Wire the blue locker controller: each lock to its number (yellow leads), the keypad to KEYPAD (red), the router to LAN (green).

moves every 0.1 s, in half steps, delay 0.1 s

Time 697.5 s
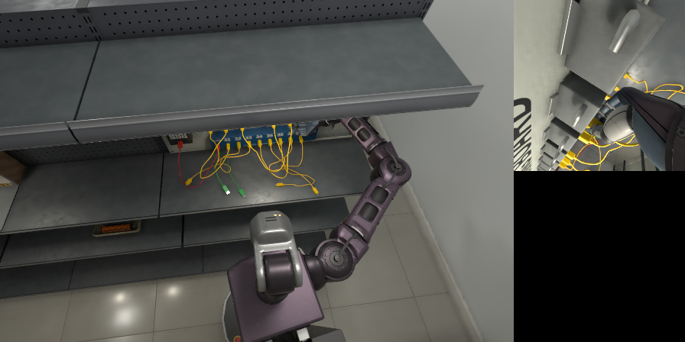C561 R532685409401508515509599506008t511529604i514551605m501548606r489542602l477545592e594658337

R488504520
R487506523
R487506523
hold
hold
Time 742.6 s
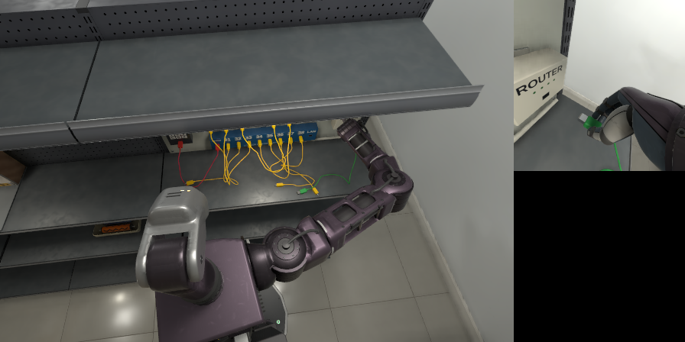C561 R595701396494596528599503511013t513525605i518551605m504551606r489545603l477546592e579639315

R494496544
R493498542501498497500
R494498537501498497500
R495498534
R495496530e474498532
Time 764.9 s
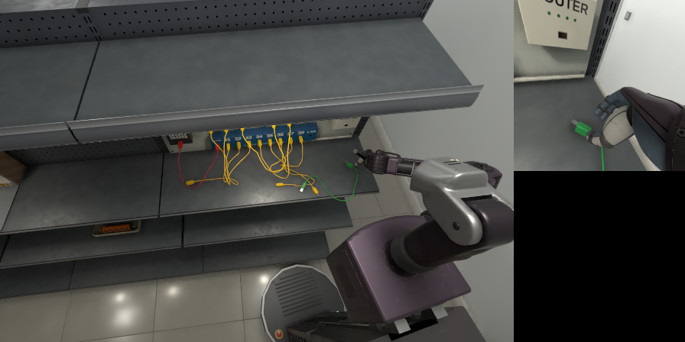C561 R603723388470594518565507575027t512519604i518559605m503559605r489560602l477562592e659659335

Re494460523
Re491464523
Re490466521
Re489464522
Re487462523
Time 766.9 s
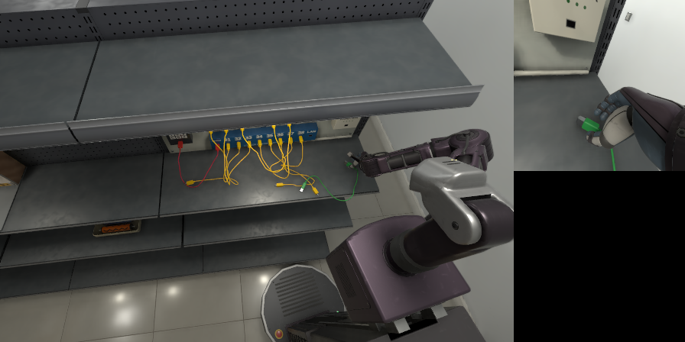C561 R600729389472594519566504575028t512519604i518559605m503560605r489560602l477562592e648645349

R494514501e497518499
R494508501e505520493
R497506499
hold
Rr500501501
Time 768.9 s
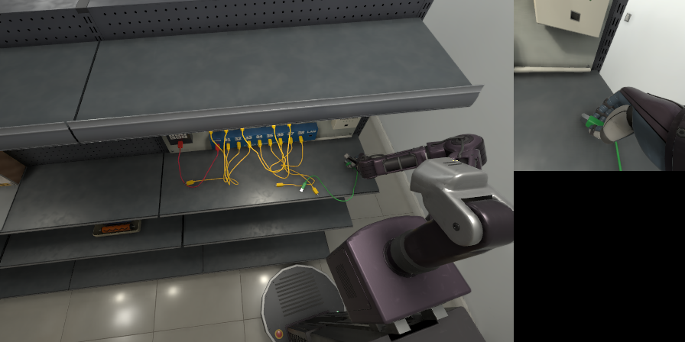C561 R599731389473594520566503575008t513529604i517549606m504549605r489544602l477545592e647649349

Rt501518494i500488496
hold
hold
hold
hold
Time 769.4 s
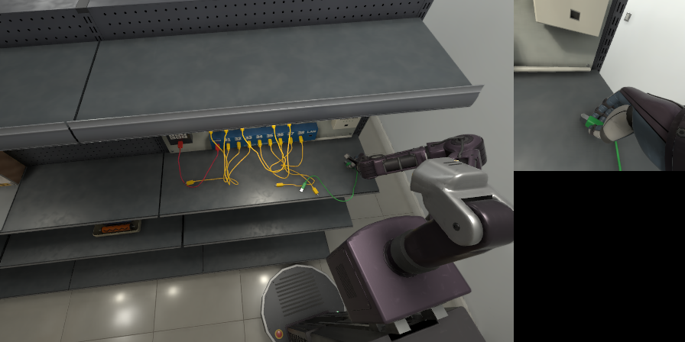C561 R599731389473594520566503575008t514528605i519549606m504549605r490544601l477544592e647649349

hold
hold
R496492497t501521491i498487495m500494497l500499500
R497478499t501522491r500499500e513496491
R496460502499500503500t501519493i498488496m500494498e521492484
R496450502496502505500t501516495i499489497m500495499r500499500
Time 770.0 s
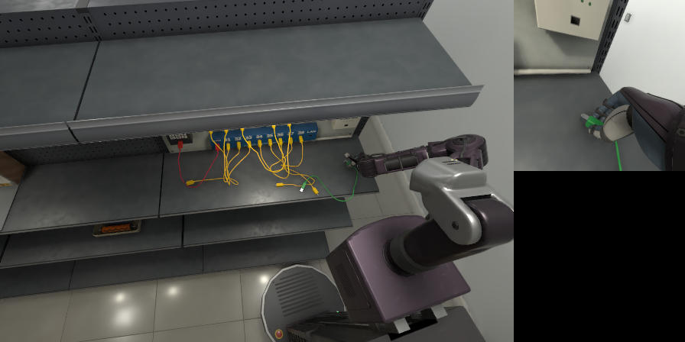C561 R599729389473594520566504575008t514529604i518549606m503549605r490544602l477543592e648649348

R497444506490508512500
R494446510482514518500
R491456514475518529500t501517494i499489496
R489468514468520534500
R492480515465522541500t501518493i499488495m501495497
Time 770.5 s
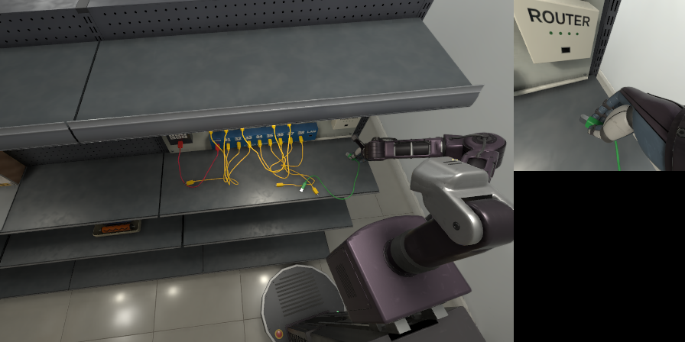C561 R598717391459591509571525566008t513528605i518549606m503548606r490544602l477543592e653643345

R490486516465526545500t501517494i499489496
R491492514464526548500t501518494
R492496511467526549500t501520492i499488495r500498499
R494496510469526550500t501522491i500486494m500494497
R496492509475524547500
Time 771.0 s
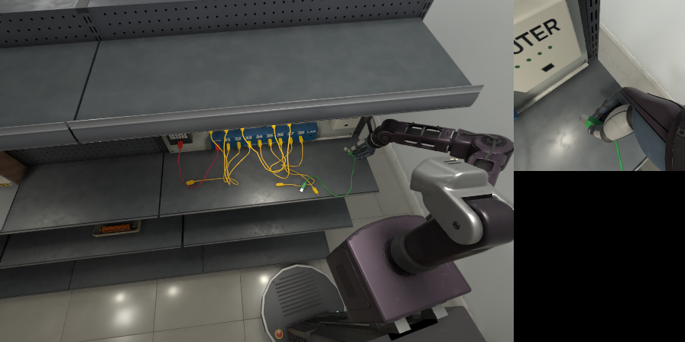C561 R595714395427568497563569536008t513528605i517549606m504548605r490543602l477543592e656642343

R498490505479524547500t502523491l500499500
R500488504483524545500t501517494i498489496m500495498r500499500
R501486502486522543500
R503482501490522541500
R503480501490522541500
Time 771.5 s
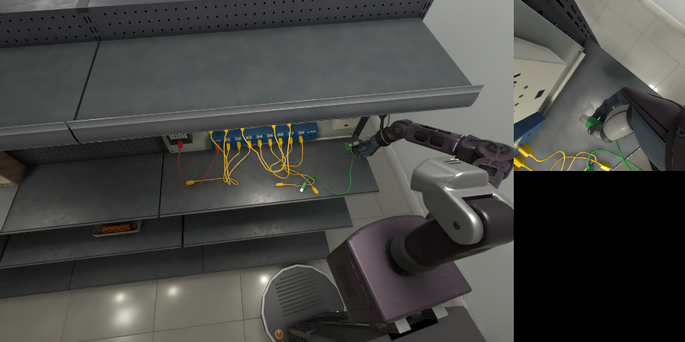C561 R594709398405532507532594511008t513528605i517549606m503548605r490543602l477542592e660646338

R503480501492522540500r500498499
R503482501493518538500
R504484500494516532500
R502486499494512523500
R499490498495508516500
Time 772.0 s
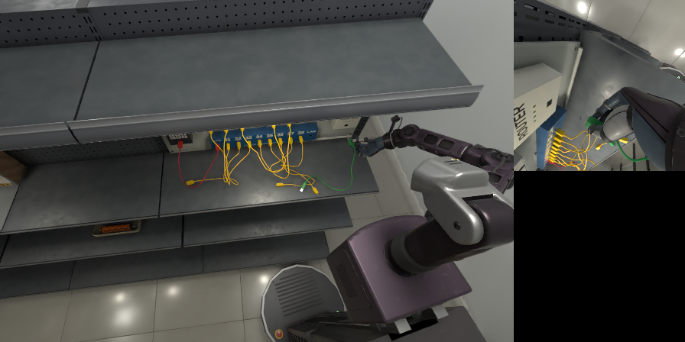C561 R596705399402505520506600502008t513528605i517549606m503548605r489543602l477542592e663649334

R497494499498504510500
R499498498500502504500
hold
R498498496
R496498497
hold
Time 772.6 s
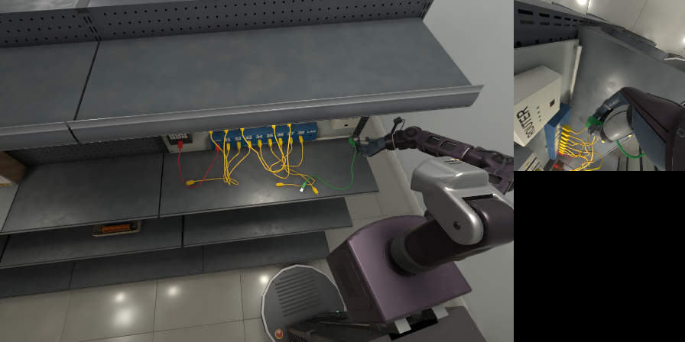C561 R596703399403500523500600501008t513528605i517549606m503548605r489543602l477542592e663650332

hold
R495496516499500494500e490492516
R493494535499498489500
R491494543500498487500
R492496540499498489500
R492496536
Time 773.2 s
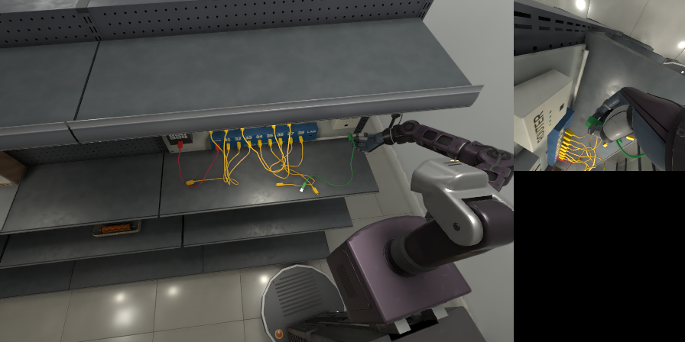C561 R595703404403505522506600500008t513528605i517549606m503548605r489543602l477542592e660649337

R494498528
R496498518
R497498511
R497498506
R497498506
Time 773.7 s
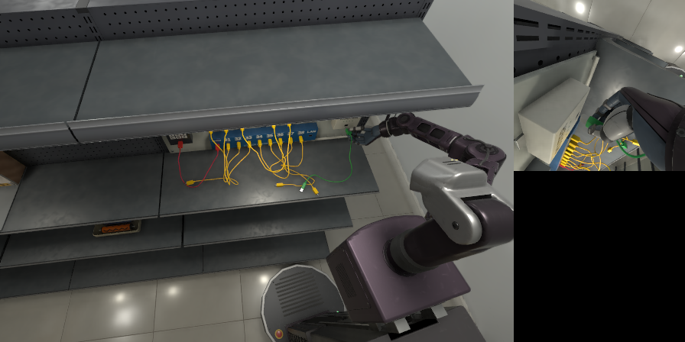C561 R594703411403508521508600500008t513528605i517549606m503548605r489543602l477542592e655650342

R498498505
R497498504
R497500504
hold
R497498504t501518494i500488496
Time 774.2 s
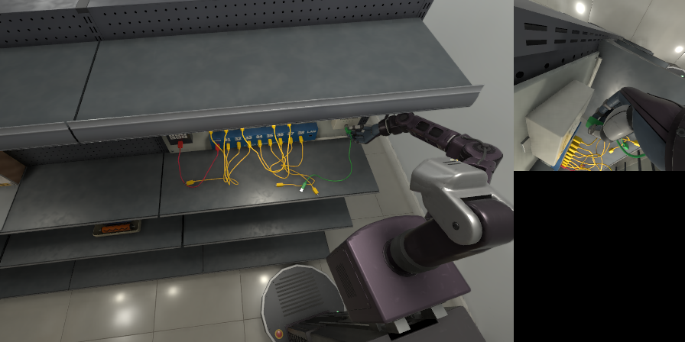C561 R594703413403508522508600500008t513528605i517549606m503548605r489543602l477542592e654651343

Rt502520493i500487496m501494498
R496498505t502522491i500486494m501493497
Rt502523490i499485494
hold
hold
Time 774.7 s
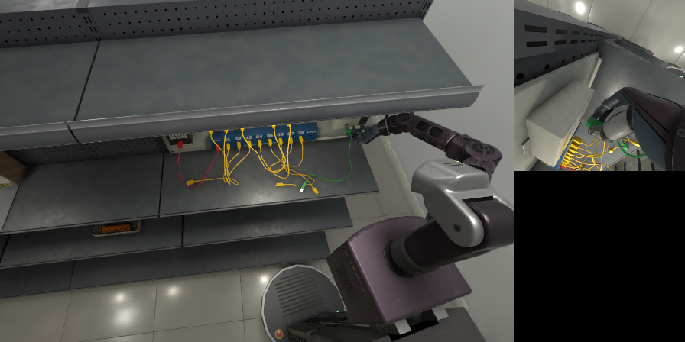C561 R594703413403508521508600500007t513528605i519548606m504548605r489543602l477542592e654651343

Rt504533484i498480491m500490496r501497499
R495496507t506539477i498476488m500488494r501496498
R493496508t506540476m500487494
R491494509
Ri498475487
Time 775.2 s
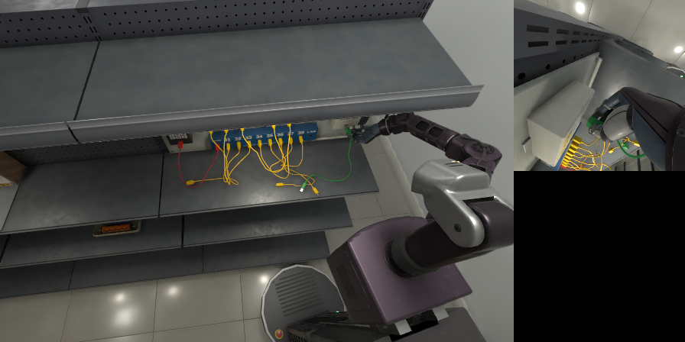C561 R594702413403508521508600500006t513529604i518549606m502548605r490542602l477542592e653651343

hold
hold
hold
R494498505t505538478i499475488l500499500
R496500500t505537480i499476489m504489495
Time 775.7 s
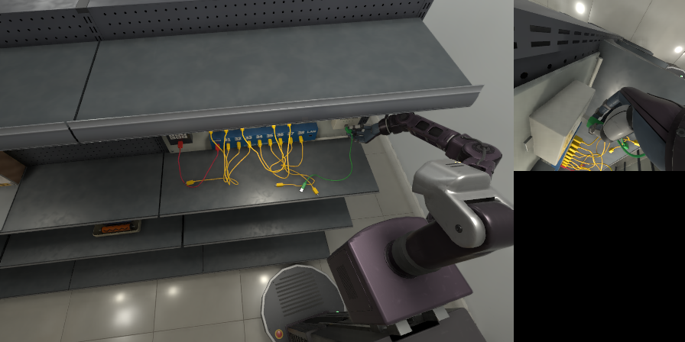C561 R594702413403508521508600500006t513529604i517549606m500547605r490542601l477542592e653651343

R498502496t505535481i499477489r500498499
R499502494502502499500t504534482i499477490
R499500494507510496500t504533483i499478490m500489495
R499498494513516495500t503530486i499480492m499490496
R499496494512514496500t501524490i498483494m500492497r500499500
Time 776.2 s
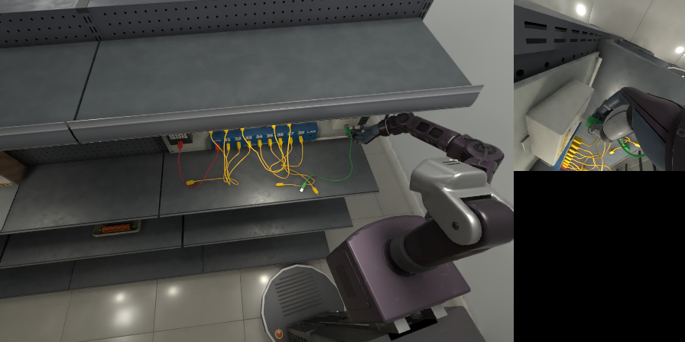C561 R594703413403508524509600502007t514529605i518549607m504548606r489542601l477542592e655650342

Rl500499500
Ri501482493
Rm500491496
hold
hold
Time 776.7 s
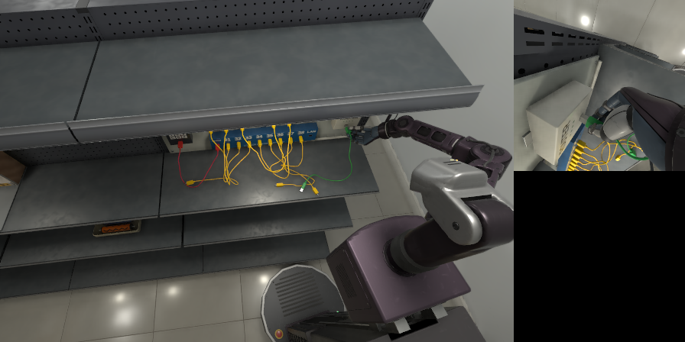C561 R594702412405508530511599506007t514529605i518549607m503548606r489542602l477541592e658649340

hold
R499498498
R498498501
R499498503
R497498504
R497498504
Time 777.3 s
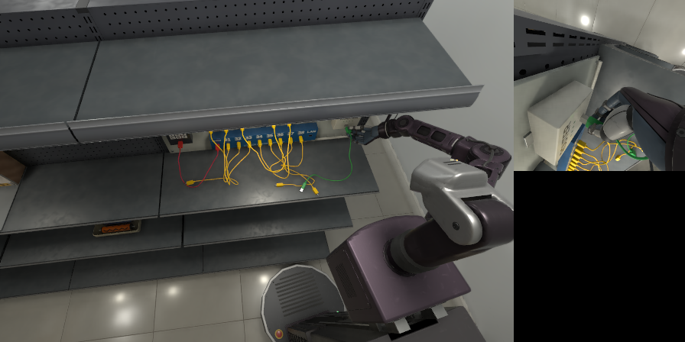C561 R594702413405508530511599506007t514529605i518549607m503548606r489542602l477541592e657649340

R497498504
R497498504
R497498504t502527489i499482493m501491496r501498499
R497498506t503530487i499480492m501490496r501497499
Rt503532484i497479490m501489495
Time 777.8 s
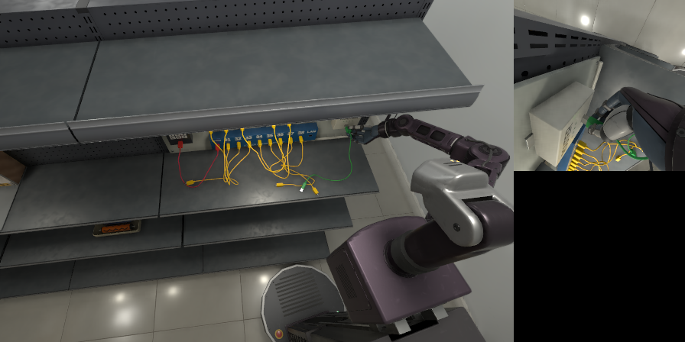C561 R594702413405509530511599506007t514529605i519549607m503548606r489542602l476541592e657649340

Rt503533484i497479491
Rl500499500
hold
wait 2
R496498505t504537480i497476489m502488494r501497498
R493498508t505539478i497475488m502487494r501496498
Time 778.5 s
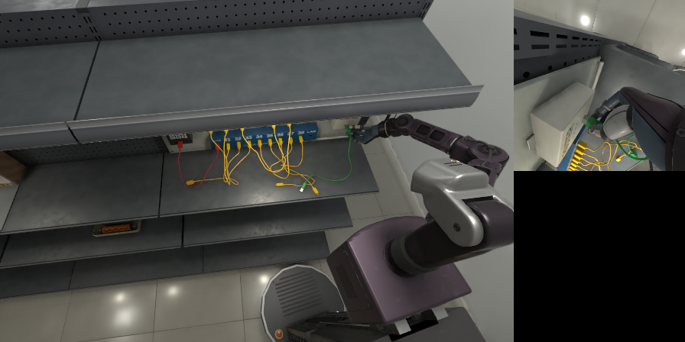C561 R594702414405509530511599506007t513528605i518548607m502547606r490541602l476540592e656649341

R492498511t505540477i497474488
R492498511r500497499
hold
R491498509i497474487
hold
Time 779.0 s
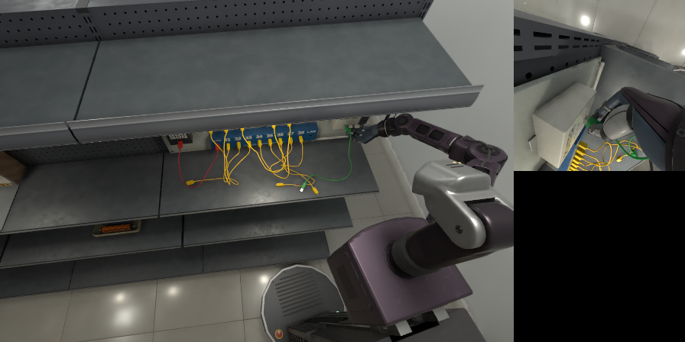C561 R594702414405509530511599506006t513528605i518548607m500546606r490541602l476540592e656650341

hold
R490498512t506543474i497473486m504487493r501496498
R489498514
R489498514
R490498516
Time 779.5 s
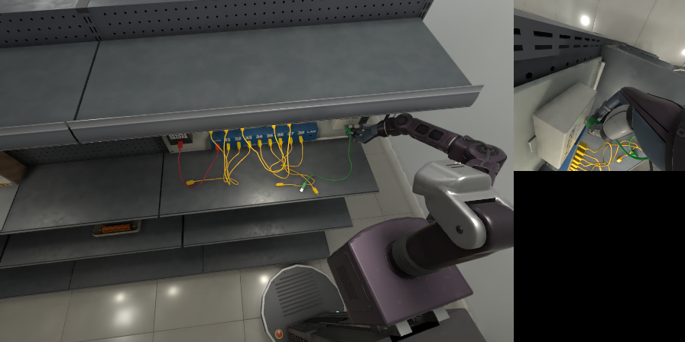C561 R594702415405509530511599506006t513528605i518548607m501546606r490541602l476540592e655650342

hold
R489498514
R489498514
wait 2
R489498517
R489496522
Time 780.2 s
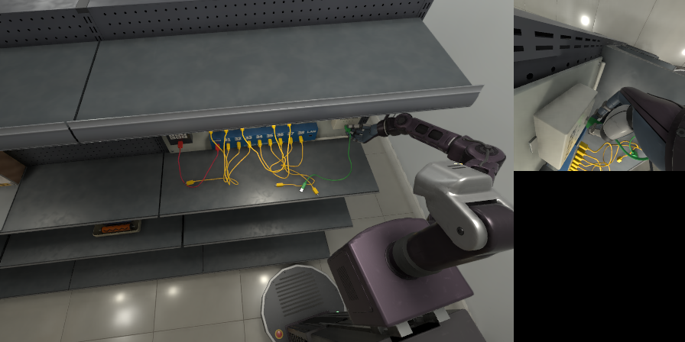C561 R594703415405509530511599506006t513528605i518548607m501546606r490541602l476540592e655650342

hold
hold
hold
hold
hold
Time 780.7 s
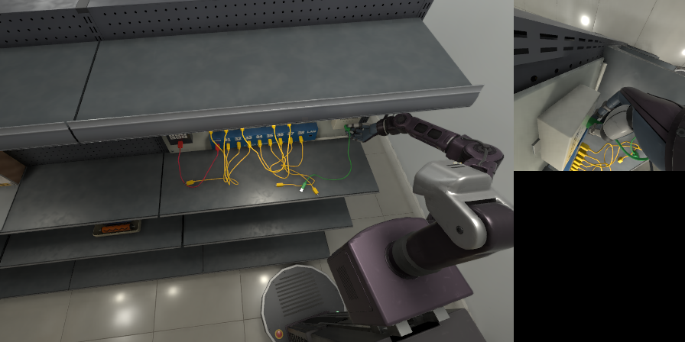C561 R594703416405509530511599506006t513528605i518548607m501546606r490541602l476540592e654650343

R493496517
R492496520
R492496520
hold
R490496521
R490496519501502502500
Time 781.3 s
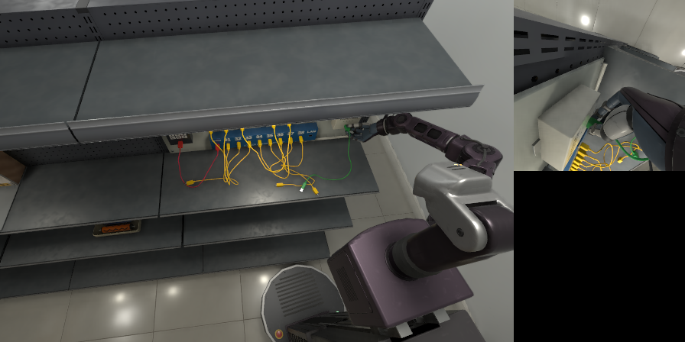C561 R594703416405509529511599506006t512528605i518548607m501546606r490541602l476540592e653651343

hold
hold
R493496513
R495496507t506542475
R496498502t504532485i498482492m503492495r500501499l499505501
R498498496t501509496i500499498m502503499r499509500l499512501
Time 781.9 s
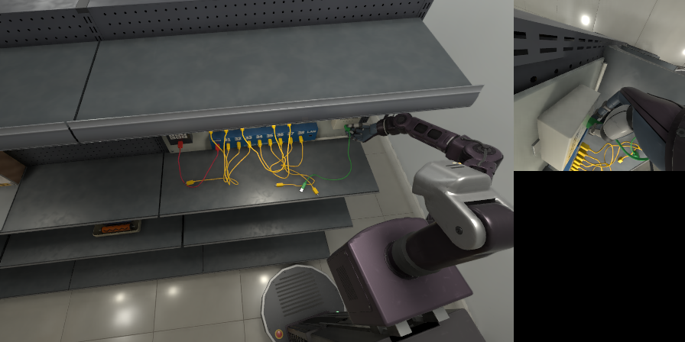C561 R594703416405508530511599506006t513528605i519548607m501547606r490542602l476541592e654651342

Rt500491499i499513499m502512499r499517501l500521500
R498498501t498489499i497513499m501513500r500513500l500516500
Rt498487499i499512498m501512499r501510500l501508499
Rt499494500i498506499m501505500r501506500l501505499
Rt500499500i499501500m500501500r500504500
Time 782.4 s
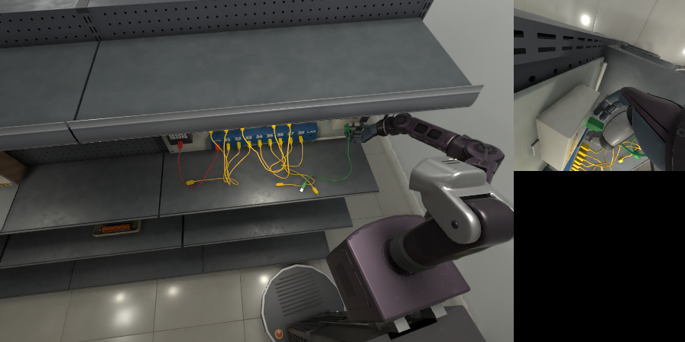C561 R594703416405508530510599506032t512517604i518562605m503562605r490559602l476560592e655650342

R499498494
R507498492
R518498486i500499500
R530496475
R537494467t500501500i500499500r500499500l500499500
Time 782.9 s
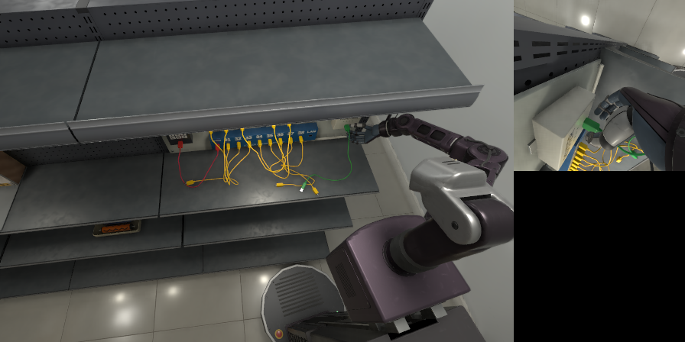C561 R596703414405508530510599506030t512518604i518561605m503561605r489561602l477563592e657650340

R533494472504494498500t501506499i500497499m500498499
R526496480510488497500t501500500i500499500m500499500
R526500484514482497500t500505500i500497500m500498500
R531498482520476494500t500498501i500501501m500500501e511496487
R536492474525470492500
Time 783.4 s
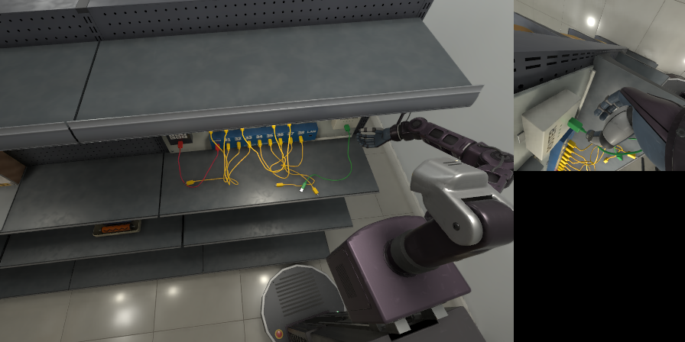C561 R605702408403508522511598514025t513521604i518558605m503559605r489560602l477562592e662649335

R534484471531464491500i500501500
R517474468533460490500
R497462468533458490500
R473450469534458491500
R455442469534460491500
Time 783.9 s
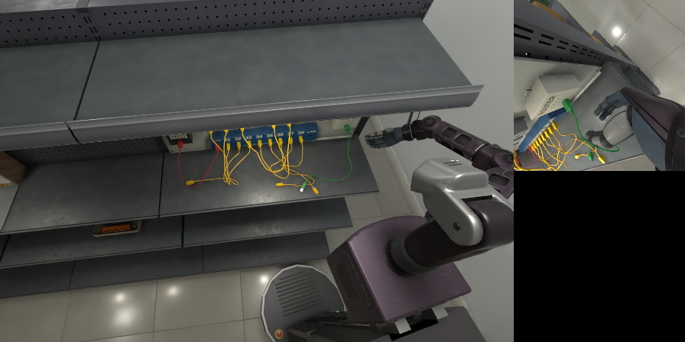C561 R609696400401514493510590543028t513519605i518559605m503560606r489560602l477562592e665647331

R439438469535460489500
R430434469535460489500
R421438469534460491500
R417444471534462491500
R417456471533462490500
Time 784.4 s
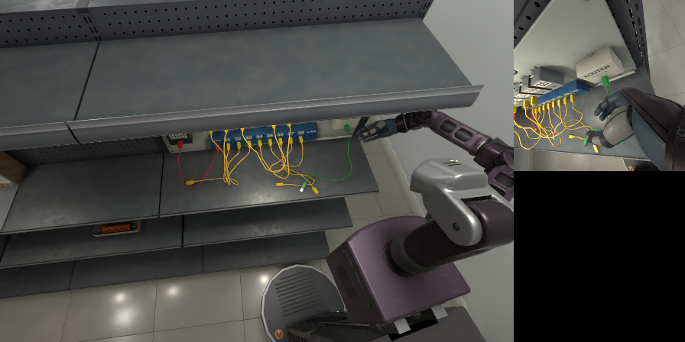C561 R594682392410528466497572569028t513519605i518559605m503560606r489560602l477562592e666643331

R422466471533460490500e479492529
R426482471534460491500e477494530
R435498471534460491500
R441514470533460490500
R449522470533462490500
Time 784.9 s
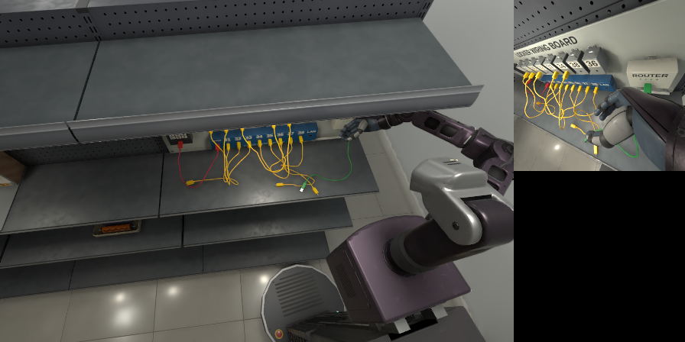C561 R576677384429548449475550583028t513519605i518559605m503560606r489560602l477562592e661642337

R452536469533460490500
R457544468533460490500
R459554469533462490500
R461560468535462489500
R463566467535462489500
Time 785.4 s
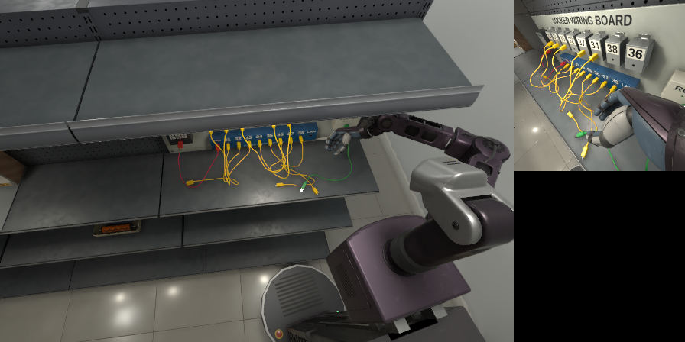C561 R565690376455572447448527581028t513519605i518559605m503560606r489560602l477562592e653647344

R462570466535460489500
R462570466535462489500e468520521
R462570466535462489500
R459570465536462490500
R457570466533464490500
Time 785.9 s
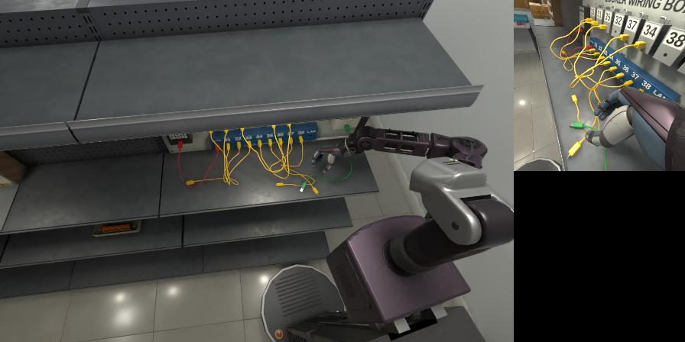C561 R558707369477588458426512566028t513519605i518559605m503560606r489560602l477562592e647651348

R461564468531466491500
R466554473528472492500
R476538479520480494500
R483526484513486495500
R490514489508492498500
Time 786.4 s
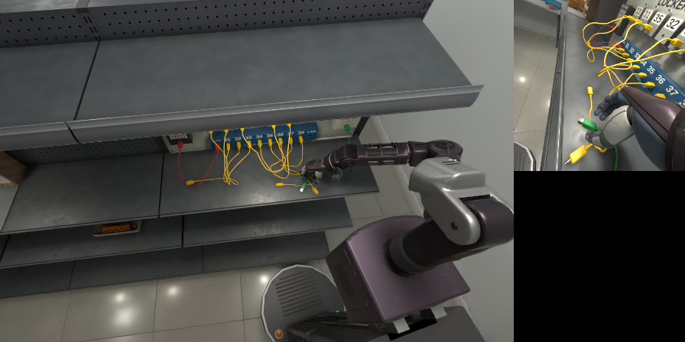C561 R550722363492597476412504547028t513519605i518559605m503560606r489560602l477562592e637660352

R495506494504496498500
R496502497
hold
hold
hold
R496508500502502499500
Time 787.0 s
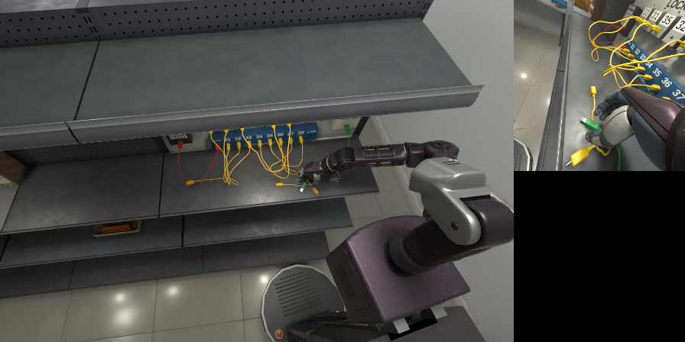C561 R549723363493597478411504546028t513519605i518559605m503560606r489560602l477562592e637661352

R491516505
R489522506502504499500
R489524506501504497500
R491522505501504497500
R492520502
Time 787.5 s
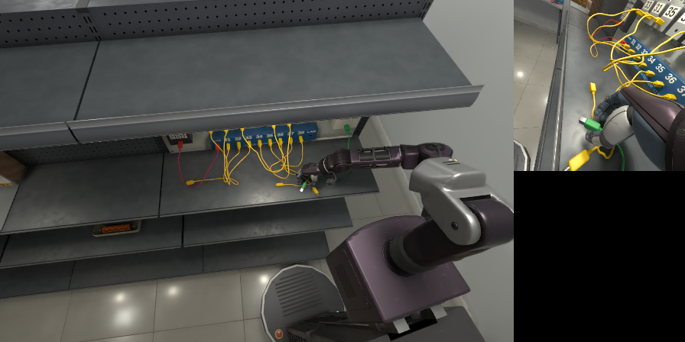C561 R547727364494597479412505548028t513519605i518559605m503560606r489560602l477562592e634663352

R494516501502502499500
R496512497
hold
R498502496
hold
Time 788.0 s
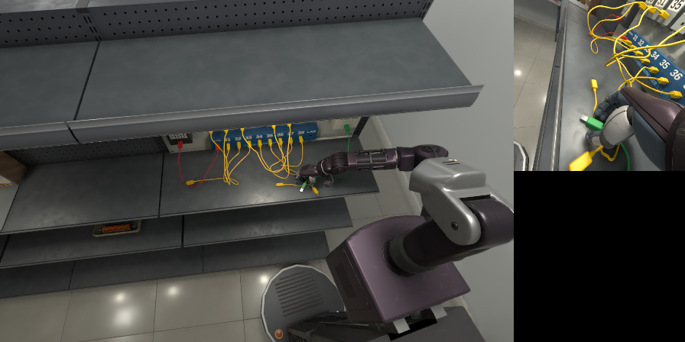C561 R547731365494598479413505549028t513519605i518559605m503560606r489560602l477562592e632666352

Rt500506500i500495500m500494500r500495500l500495500
hold
Rt500506500i500495500m500494500r500495500l500495500
Rt500505500i500494500m500494500r500495500l500495500
Rt500505500i500495500m500494500r500495500l500495500
